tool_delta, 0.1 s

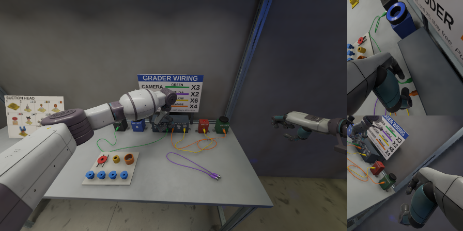R 522 391 421, 2 91 41, -44 -36 83, 16, tips 24 32 133, 26 84 135, 9 54 93. L -39 542 604, 45 89 -4, 89 -44 11, 15, tips 24 -34 133, 26 -83 135, 8 -54 93. Base. Camera 1492, 0 57 82, 100 0 0

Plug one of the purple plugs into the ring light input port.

R500500499t500500500i499500500m500500500 L469516482507506512501t500501500i500500500m500500500
